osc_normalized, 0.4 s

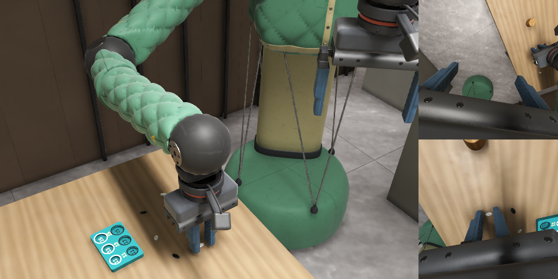R 944 -195 19, 0 0 -100, 67 -74 0, 20. L 898 25 281, 0 0 -100, 0 -100 0, 110. Camera 1439 -107 611, -79 -12 -60, -15 99 0

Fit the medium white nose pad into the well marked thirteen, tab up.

[0.003, 0.001, -0.025, 0.000, 0.000, 0.000, 0.63, 0.000, 0.002, 0.000, 0.000, 0.000, 0.000, -1.00]
